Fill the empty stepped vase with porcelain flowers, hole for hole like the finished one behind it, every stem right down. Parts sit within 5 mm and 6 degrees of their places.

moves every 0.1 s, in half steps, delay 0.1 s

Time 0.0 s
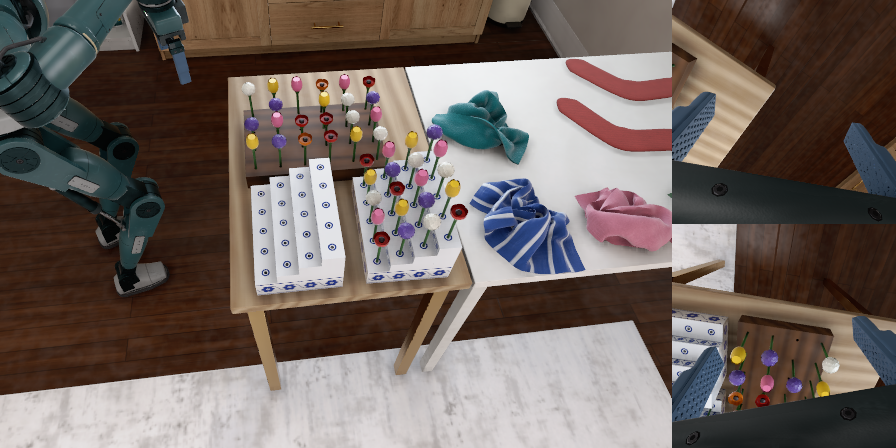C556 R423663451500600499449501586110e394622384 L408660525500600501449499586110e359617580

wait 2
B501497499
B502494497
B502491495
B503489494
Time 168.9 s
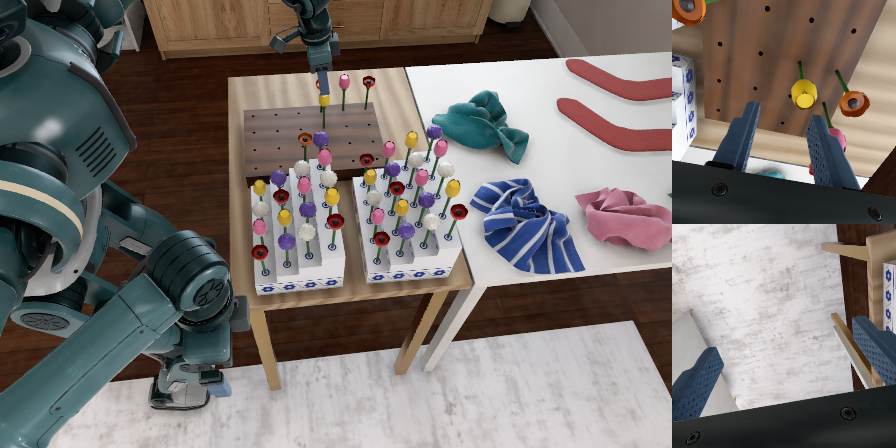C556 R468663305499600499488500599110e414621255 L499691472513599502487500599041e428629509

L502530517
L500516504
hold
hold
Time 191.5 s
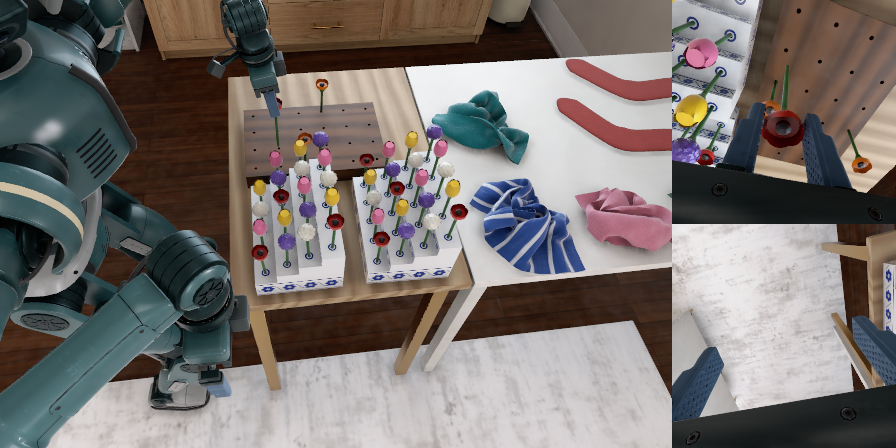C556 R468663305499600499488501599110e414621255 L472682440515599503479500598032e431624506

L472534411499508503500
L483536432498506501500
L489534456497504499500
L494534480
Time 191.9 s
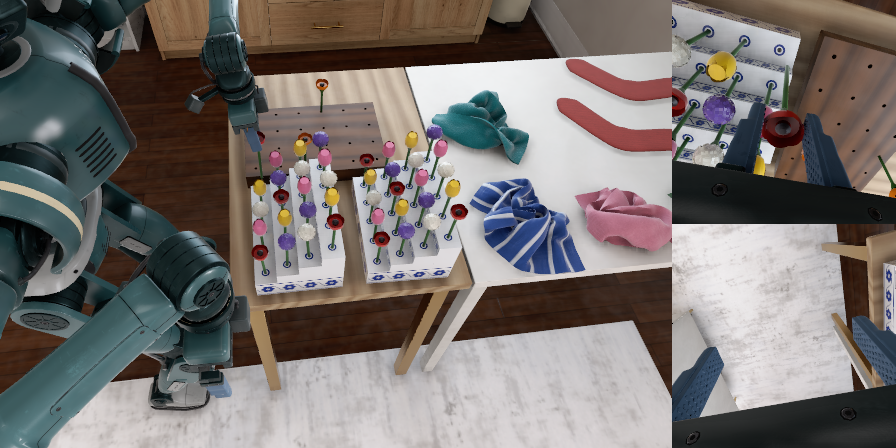C556 R468663305499600499488500599110e414621255 L465688422514599502485500599032e443625494

L497532495500502500500
L500518500
hold
L500500500
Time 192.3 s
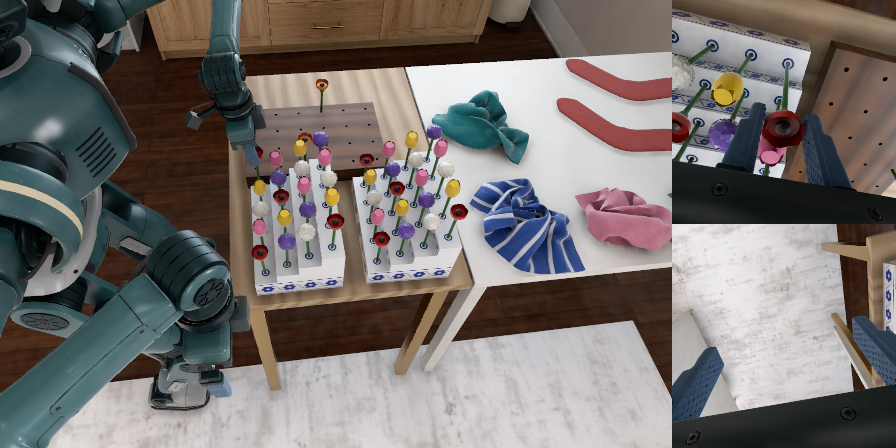C556 R468663305499600499488501599110e414621255 L464694419514599501486500599032e445628492

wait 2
L501504502
L501508502
L500510500
L500510500
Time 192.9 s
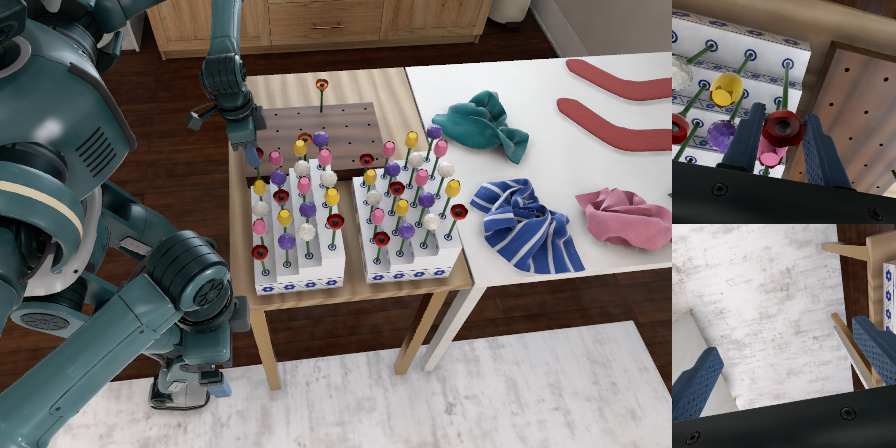C556 R468663305499600499488501599110e414621255 L464695420514599501486501599032e445629492

L500510500
L500512500
L500512500
L500512500
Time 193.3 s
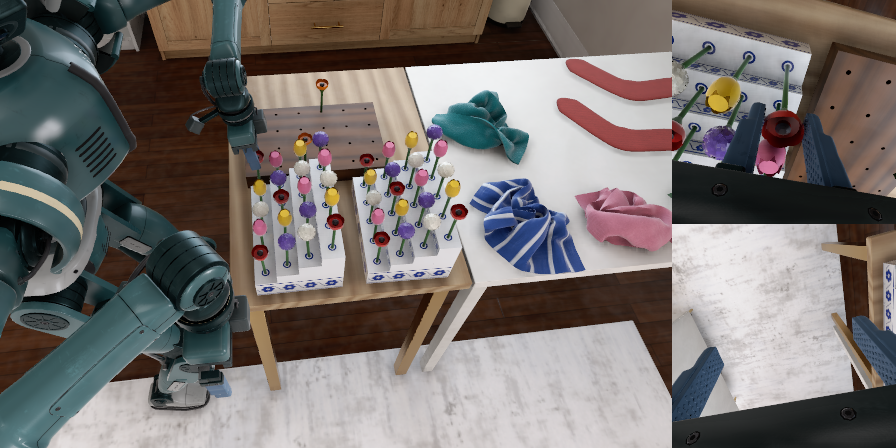C556 R468663305499600499488500599110e414621255 L464698420514599502486500599032e446630492

L502510499
L502510499
L500512500
L500512500
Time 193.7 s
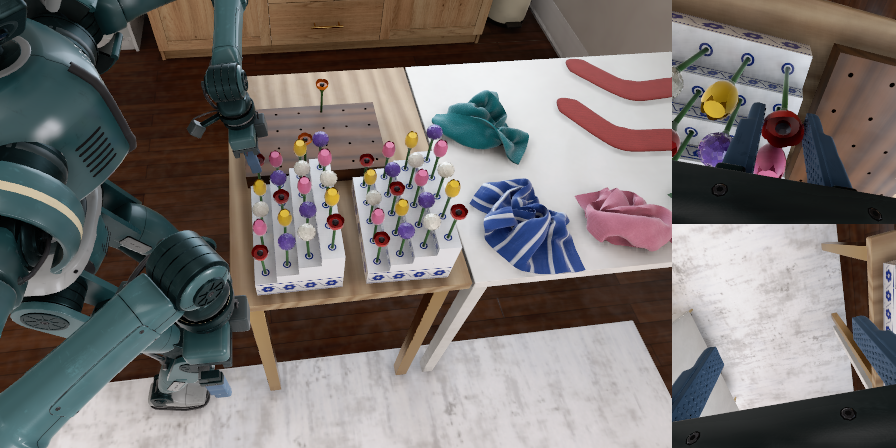C556 R468663305499600499488501599110e414621255 L464700420514599502486500599032e446631492

L502510499
L502510499
L500512500
L500512500
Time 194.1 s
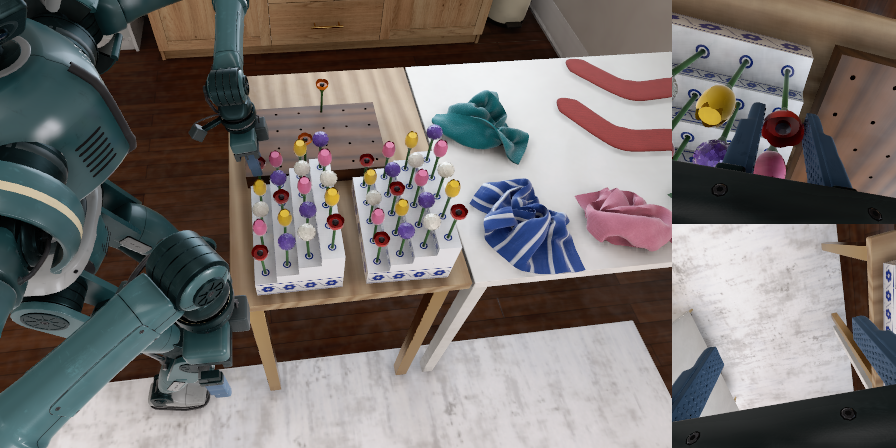C556 R468663305499600499488501599110e414621255 L464703420514599502486500599032e446633491

L502510499
L502510499
L502512499
L500510500500500500510
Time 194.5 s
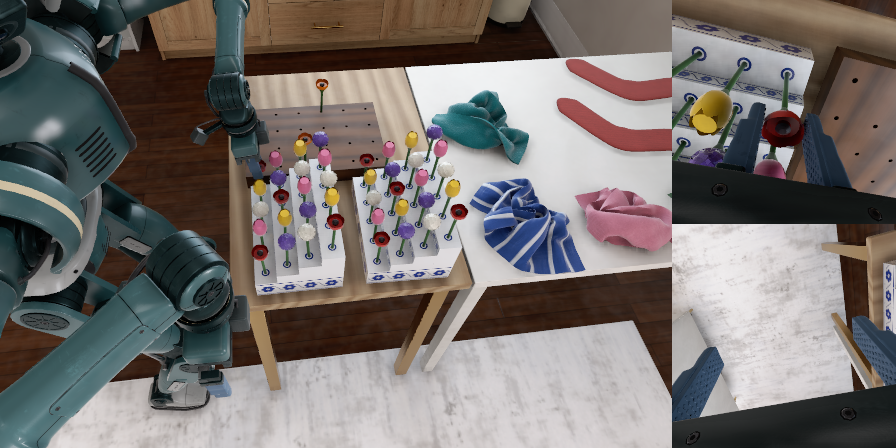C556 R468663305499600499488501599110e414621255 L465705420514599502486500599032e446634491

L500504500500500500507
hold
hold
hold
